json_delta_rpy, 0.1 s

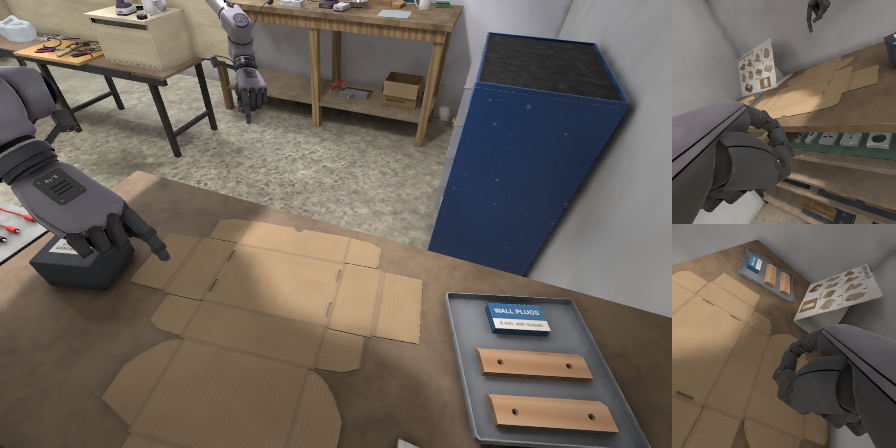R 308 -327 199, 0 0 -100, 100 0 0, 0, tips 33 78 95, 26 110 121, 5 40 64, -11 37 59, -27 36 54. L 125 240 106, 12 -33 -94, -72 62 -31, 0, tips 33 -78 94, 26 -110 121, 5 -40 64, -11 -38 59, -27 -36 54. Base. Camera 716 -513 561, -28 67 -69, 92 39 1

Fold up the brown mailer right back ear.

{"base": {"forward": 3.5, "left": 7.4, "turn_left": -1.4}}
